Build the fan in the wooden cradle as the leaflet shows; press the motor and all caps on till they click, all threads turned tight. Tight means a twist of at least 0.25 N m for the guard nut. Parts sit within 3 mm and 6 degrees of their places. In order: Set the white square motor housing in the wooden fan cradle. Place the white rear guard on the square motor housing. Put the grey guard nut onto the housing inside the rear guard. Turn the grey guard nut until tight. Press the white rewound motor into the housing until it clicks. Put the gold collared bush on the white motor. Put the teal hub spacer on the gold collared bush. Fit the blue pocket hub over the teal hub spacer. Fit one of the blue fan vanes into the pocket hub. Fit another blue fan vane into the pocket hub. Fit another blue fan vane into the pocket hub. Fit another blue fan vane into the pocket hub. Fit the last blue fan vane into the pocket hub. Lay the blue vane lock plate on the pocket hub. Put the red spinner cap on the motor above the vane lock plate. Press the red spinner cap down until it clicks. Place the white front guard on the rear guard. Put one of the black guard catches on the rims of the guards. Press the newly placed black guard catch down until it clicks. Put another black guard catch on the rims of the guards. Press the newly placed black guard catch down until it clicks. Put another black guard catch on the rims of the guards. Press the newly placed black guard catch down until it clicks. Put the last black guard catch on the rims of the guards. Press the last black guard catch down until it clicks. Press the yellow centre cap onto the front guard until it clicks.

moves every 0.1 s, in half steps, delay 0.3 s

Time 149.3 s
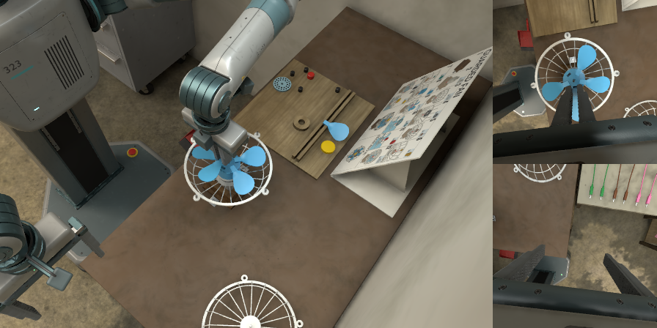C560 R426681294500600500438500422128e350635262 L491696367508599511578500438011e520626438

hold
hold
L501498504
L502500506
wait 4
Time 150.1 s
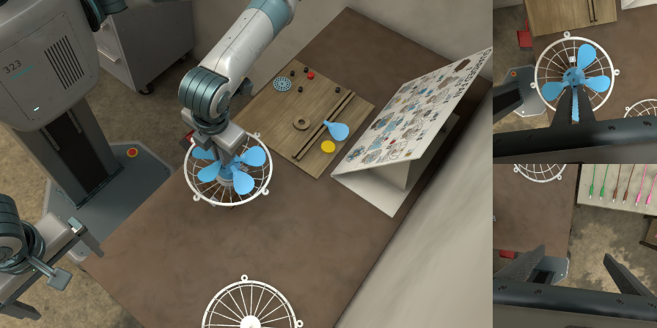C560 R426681294500600500438500422128e350635262 L491696368509599511578500437011e520626438

L499510502504500499500
L499522502506500500500
L499530502506500500500
L498532501
L499528502
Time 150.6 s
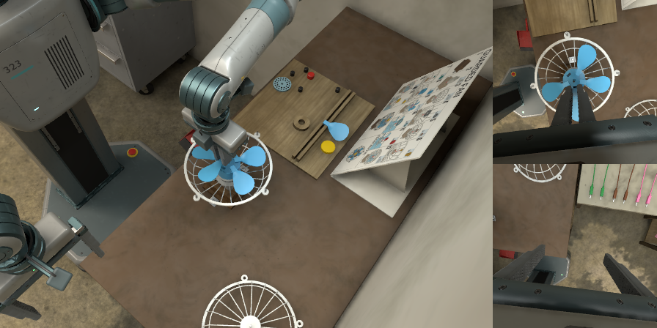C560 R426681294500600500438500422128e350635262 L491697368509599512578500437011e520627437

L499522502
L499520502
L501518502
hold
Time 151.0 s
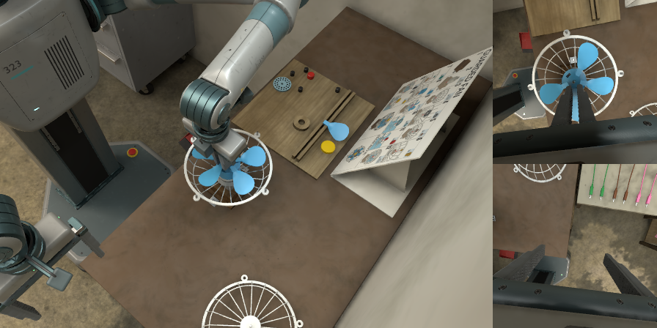C560 R426681294500600500438500422128e350635262 L491701368508599514578502437011e521629436

hold
hold
hold
L499500502500500500508
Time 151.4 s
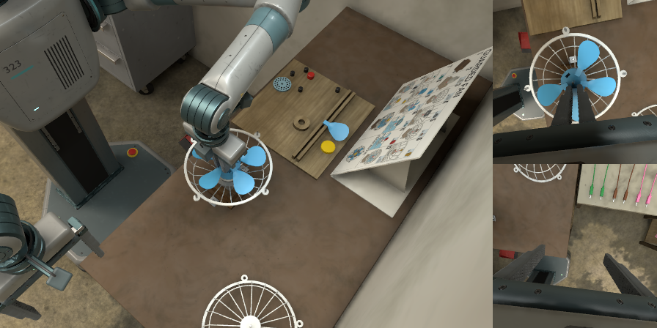C560 R426681294500600500438500422128e350635262 L491705368508599514578502437011e521631435

hold
L499498502
L499486502e498488499
L502470506500498500500
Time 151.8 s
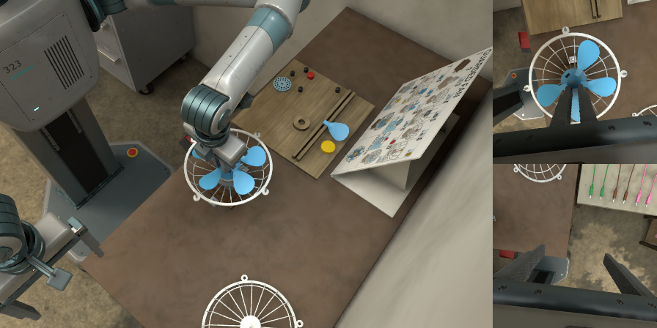C560 R426681294500600500438500422128e350635262 L491705368508599514578502437019e521631435

L517452516500488500500
L538442530500476500500
L565450550499458498500
L584466565499446498500
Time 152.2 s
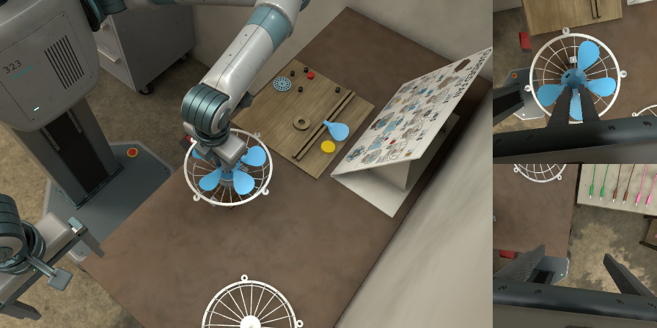C560 R426681294500600500438500422128e350635262 L491702368508599514578502438019e521629436

L594486572499438498500e514504588
L598500575502436499516e511508586
L598514575502438499500
L597524573502442499500
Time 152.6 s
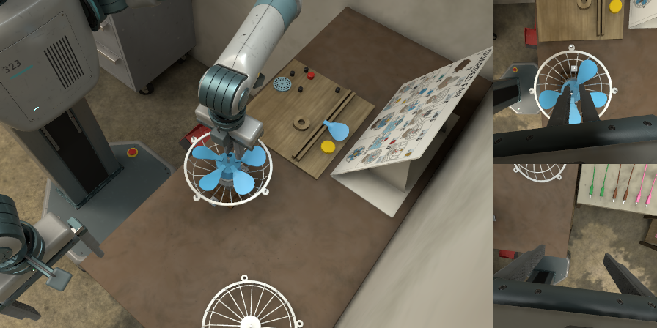C560 R426681294500600500438500422128e350635262 L501695375506599515590502456019e522627448

L597534573501440498500
L599540575501436498500
L600544577501434498500e505532565
L602546578501432498500e502532564
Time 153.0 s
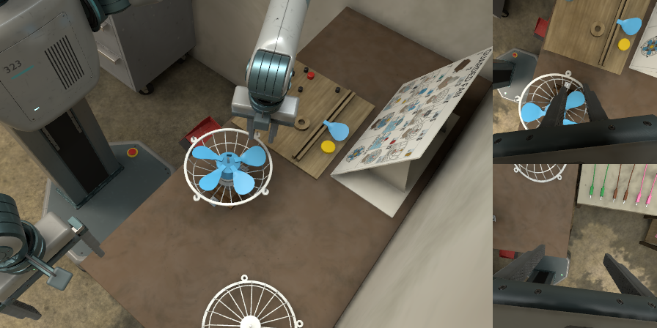C560 R426681294500600500438500422128e350635262 L517698386500599517599502489035e524630461

L605548579501432498500e501530558
L607550579501432498500e500532550
L607550579501432498500e500530542
L606550577501432498500
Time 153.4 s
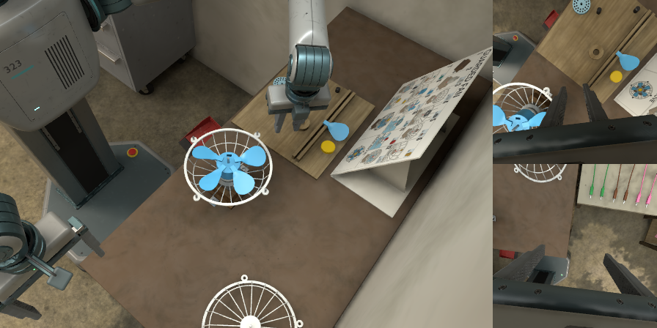C560 R426681294500600500438500422128e350635262 L533705398494598517597501525035e524635472

L601546574501434498500
L593542568501440498500
L572532554501454498500
L549522538499468498500
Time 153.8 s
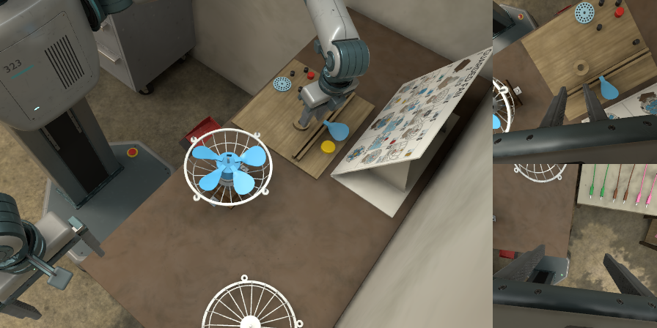C560 R426681294500600500438500422128e350635262 L548712409489598515584501555035e524638478

L527512521499482498500
L514506512499490498500
hold
hold
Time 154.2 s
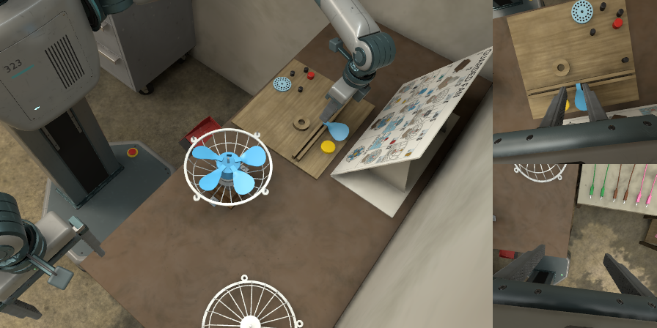C560 R426681294500600500438500422128e350635262 L561718418486598511565501576035e524643481

hold
hold
hold
hold
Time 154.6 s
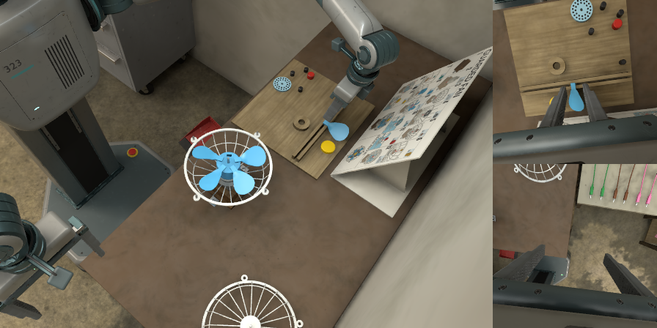C560 R426681294500600500438500422128e350635262 L563719419486598511561500579035e524643482

L498496499
hold
L497496497
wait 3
L491504498
L484514496
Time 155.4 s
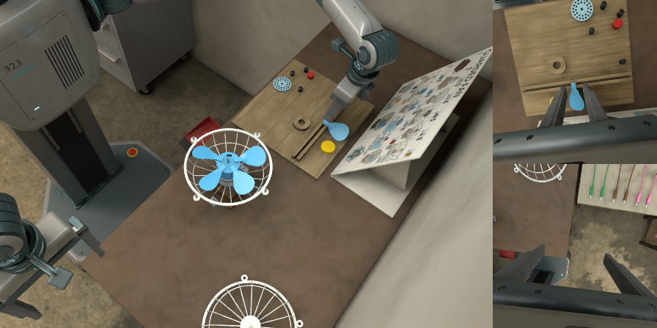C560 R426681294500600500438500422128e350635262 L563719419486598511561500579035e524643482

L474530491
L466542485
L469544486e503516491
L477538492e503514491
L488528495e503506489
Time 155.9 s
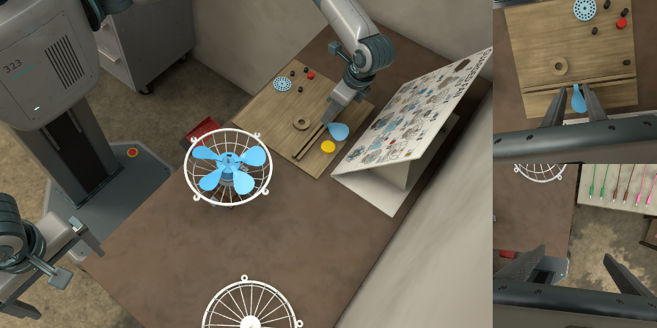C560 R426681294500600500438500422128e350635262 L560723417486598511561500579035e524645482

L493518498e503506489
L496510499e502506491
L498502501
L501492502
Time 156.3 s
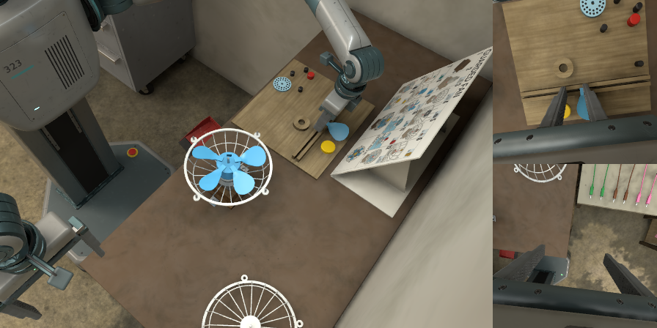C560 R426681294500600500438500422128e350635262 L558728416486598511561500579035e524646482

L501482504
L511472507
L518466511
L522468512
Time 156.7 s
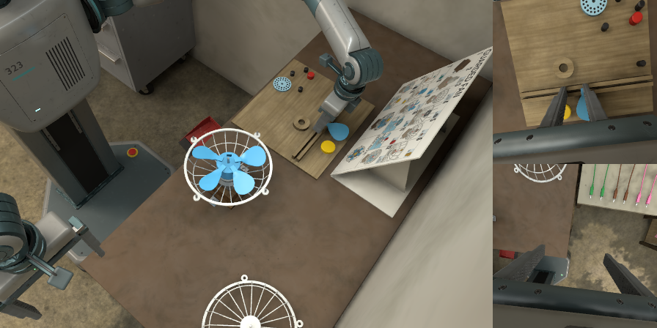C560 R426681294500600500438500422128e350635262 L558729416486598511561500579035e524647482

L520472513
L513482509
hold
hold
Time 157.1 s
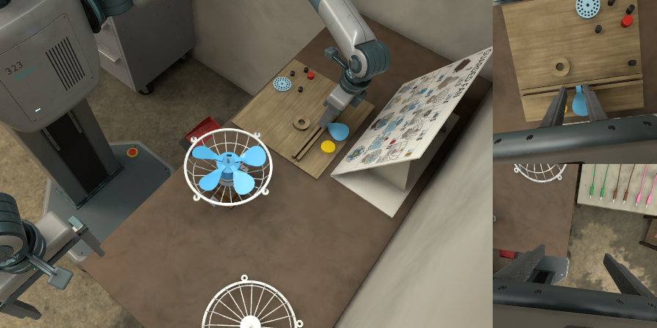C560 R426681294500600500438500422128e350635262 L561724418486598511561500579035e524645482

hold
hold
L497506503502500499496
L495518504
L493530504502500499496
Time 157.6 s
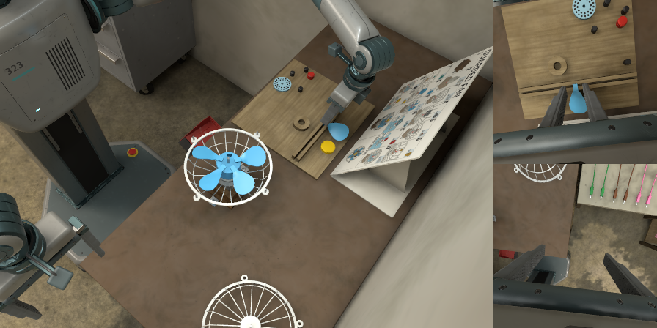C560 R426681294500600500438500422128e350635262 L562723419486598511561500579035e524645482

L493536504
L495532504500500500496
L495524504
hold
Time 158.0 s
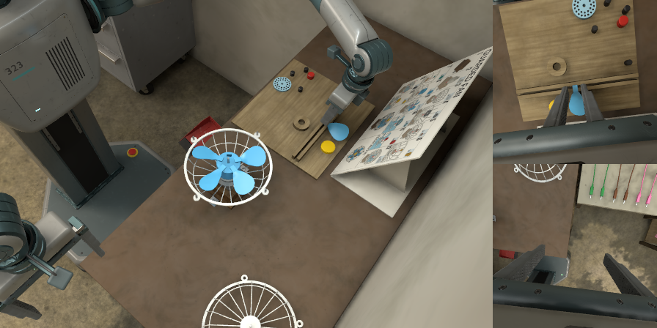C560 R426681294500600500438500422128e350635262 L562725419486598511561500579027e524646482

L497504503
hold
L498500501500500500496
hold
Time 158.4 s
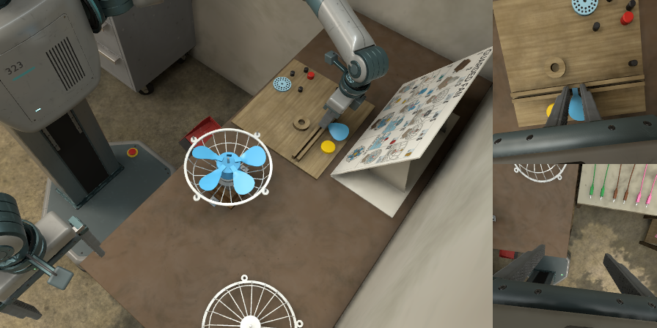C560 R426681294500600500438500422128e350635262 L561730419486598512561500579023e524648482

L498498499500500500496
hold
L498496501500500500496
hold
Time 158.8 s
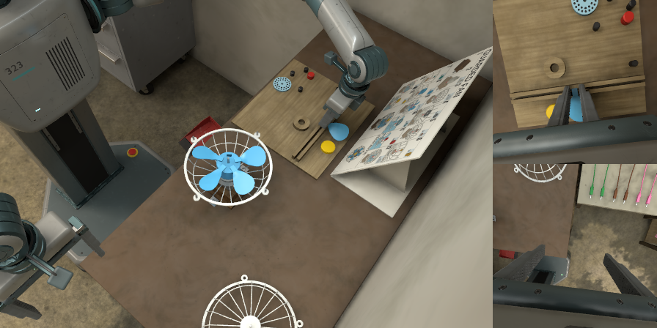C560 R426681294500600500438500422128e350635262 L561730419486598512561500579015e524648482

L498498501500500500497
hold
hold
hold
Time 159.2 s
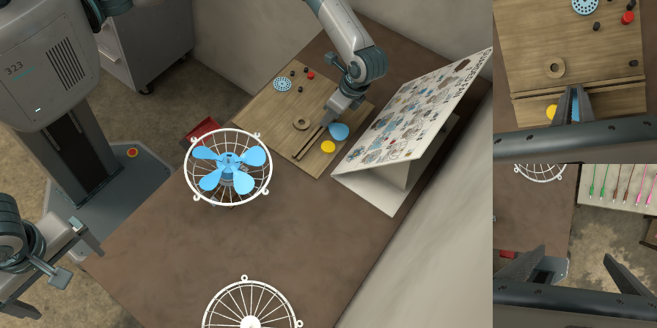C560 R426681294500600500438500422128e350635262 L561730419486598512561500579011e524648482

L498486501
L496474501
L494452500499502498500
L489438497499508498500
L475434487500540500500e498468494
L460438477500574500500e498468488
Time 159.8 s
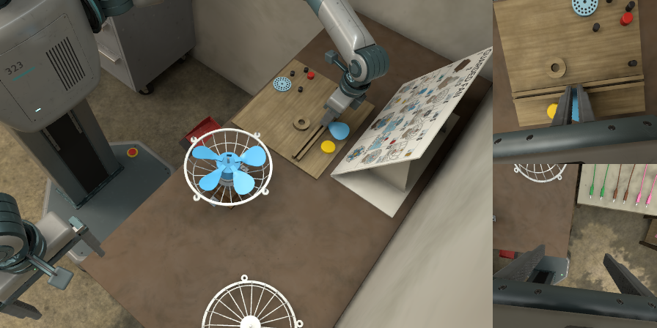C560 R426681294500600500438500422128e350635262 L561727419486598512561500579011e524647482

L446442466498602501500e499468484
L439448462498616501500e499472484
L436448461498620501500e499474484
L434450459500622500500e499474484
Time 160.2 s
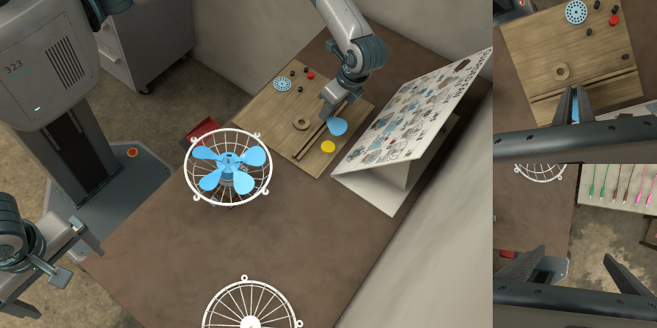C560 R426681294500600500438500422128e350635262 L557718417489598514578500562011e524643483

L434452459500622500500e499476484
L433452457501622502500e498476486
L432452455499622502500e498478486
L432452453499622502500e498478488
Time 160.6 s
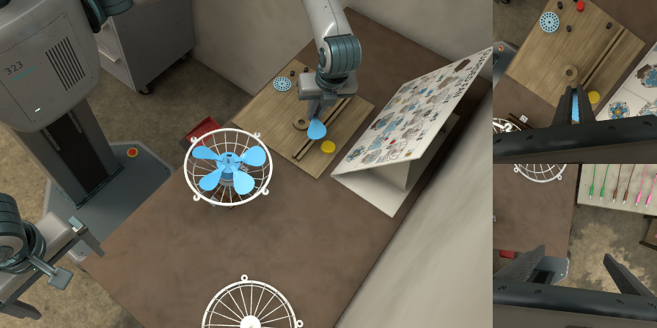C560 R426681294500600500438500422128e350635262 L548711411500599517600500502011e524639481

L430454454498622501500e498480488
L430458454498620501500e498482488
L430466454499620502500e498488488
L430472454501622502500e500492485
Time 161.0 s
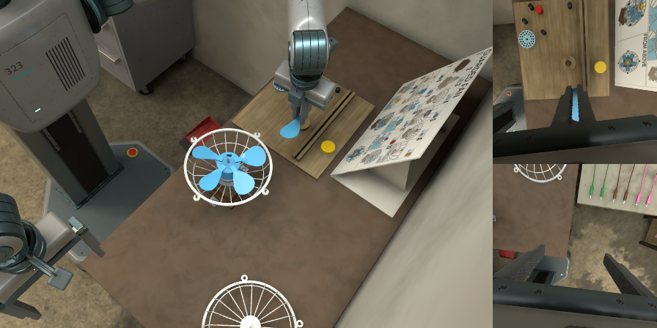C560 R426681294500600500438500422128e350635262 L536702402511599512574500433011e523634479

L429476452501622502500e501494483
L429480452501622502500e503496482
L428484453501622502500e503500480
L428488453501622502500e504502480
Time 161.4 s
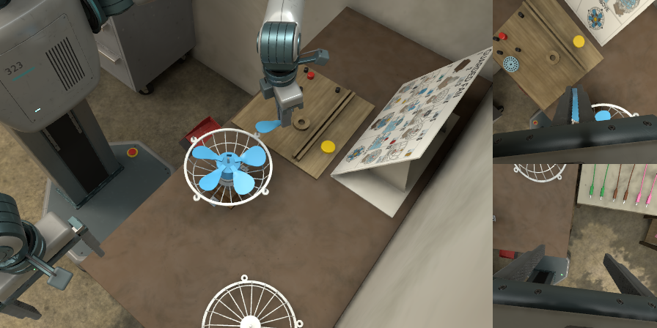C560 R426681294500600500438500422128e350635262 L525698395516599503516500401011e523632478

L426490453501622502500e503506476
L426490453501622502500e505506474
L422494456501622502500e505510469
L424496456501622502500e506512465
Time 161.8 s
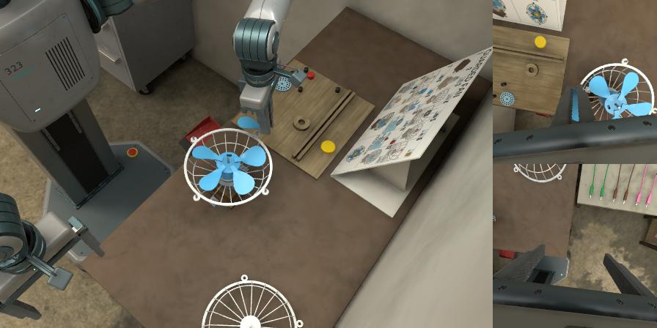C560 R426681294500600500438500422128e350635262 L515696388514599494459501409011e523631475

L425500458501618502500e506514458
L430504462501610502500e506514457
L445504470501586502500
L461504480501562502500
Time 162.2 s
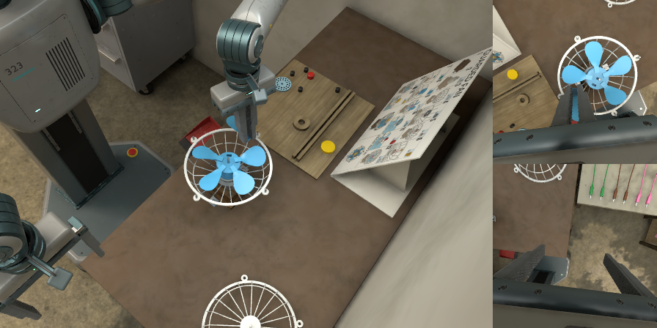C560 R426681294500600500438500422128e350636262 L503695381507599488411501454011e524632471

L478500490501536502500
L486498496498520501500
L493498498498510501500
hold
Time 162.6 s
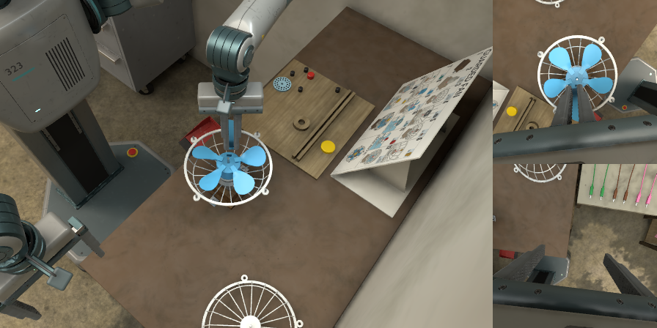C560 R426681294500600500438500422128e350635262 L495696376500599487400500498011e524634465

hold
hold
hold
hold
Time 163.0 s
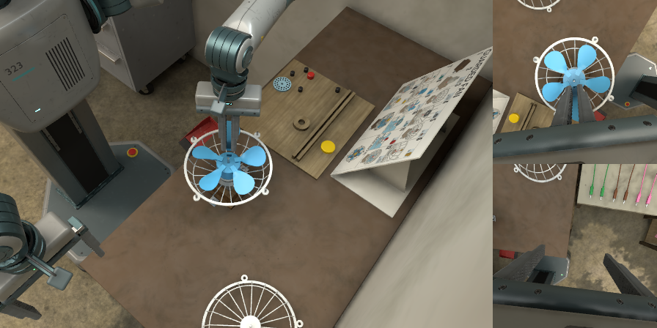C560 R426681294500600500438500422128e350635262 L494696375499599486400500505011e525634464

hold
L499500504
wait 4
L499510502
L499522502
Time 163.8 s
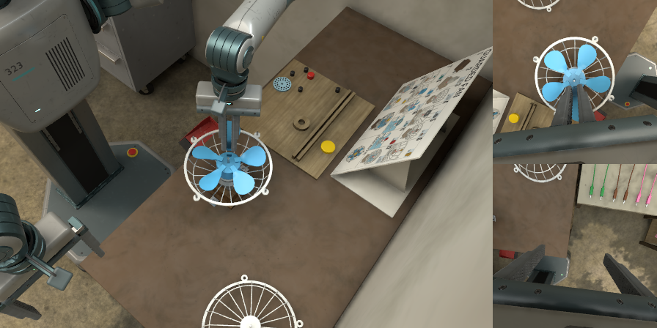C560 R426681294500600500438500422128e350635262 L494696375499599486400500505011e525635464

L499532502
L501532502
L499528502
L499524502
L499520502
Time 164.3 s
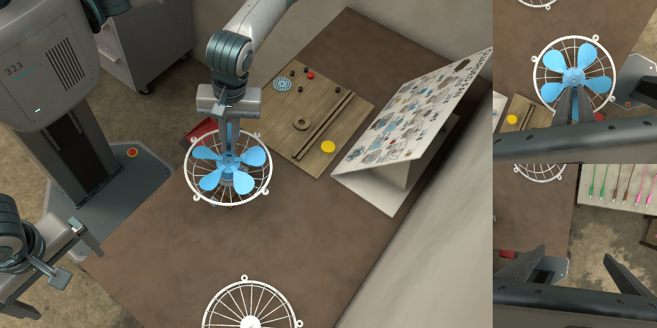C560 R426681294500600500438500422128e350635262 L494699376499599486400500505011e525637464

L498518501
hold
hold
hold
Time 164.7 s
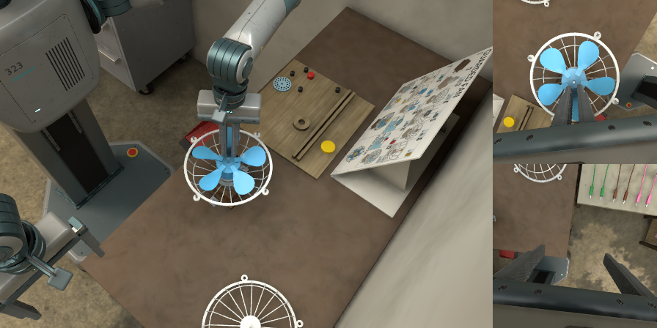C560 R426681294500600500438500422128e350635262 L494703376499599486400500505011e525639464

L499500502
hold
hold
hold
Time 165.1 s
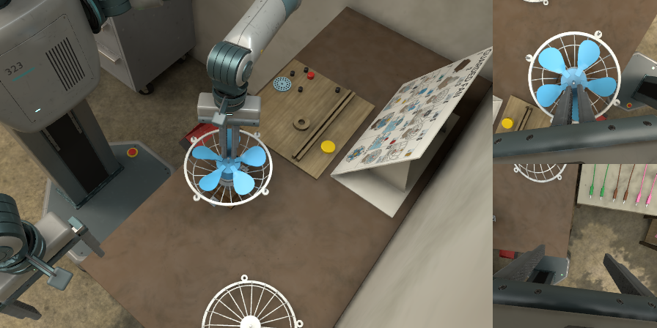C560 R426681294500600500438500422128e350635262 L494705375499599486400500505011e526640464

L499498502500500500508
hold
hold
hold
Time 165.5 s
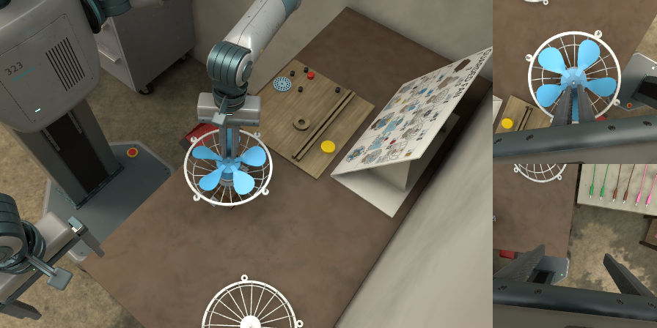C560 R426681294500600500438500422128e350635262 L494705376499599486400500505011e526640464

L498492501
L498478501
L506464513500496500500
L515452535500486500500e494472537
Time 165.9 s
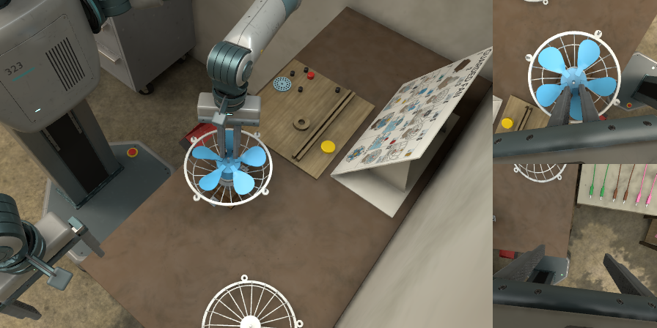C560 R426681294500600500438500422128e350635262 L494705376499599486400500505019e526640464

L529454562502470499500
L538466587504456499500
L545482603504446501500
L550492612506442500500
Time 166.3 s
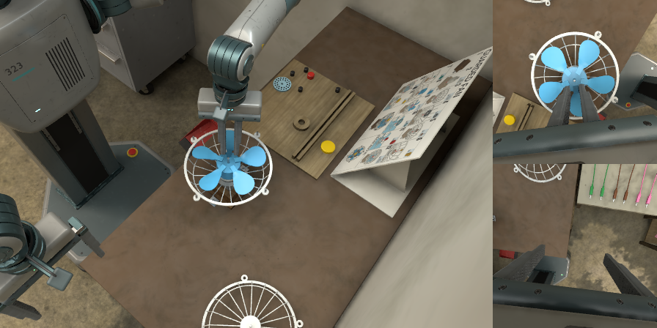C560 R426681294500600500438500422128e350635262 L495701377499599486400500503019e525638466

L553504614507442502540
L550518612507442502540e477518605
L550532612506442505526e471526607
L551544616506440505500e467534608
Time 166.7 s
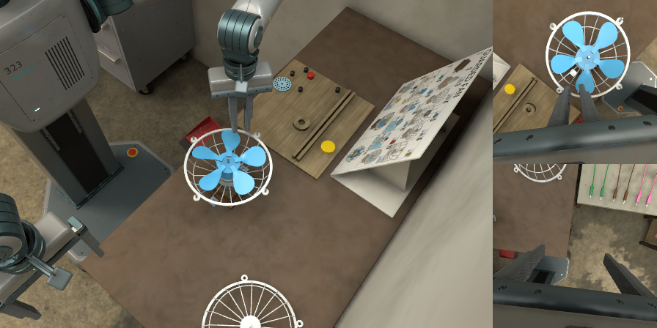C560 R426681294500600500438500422128e350635262 L503697394503599489404500473024e522637485

L552552618506438505500e462542609
L553558622506438505500e457544607
L553560622506438505500e452544604
Re502496499 L553558622506438505500e449540601
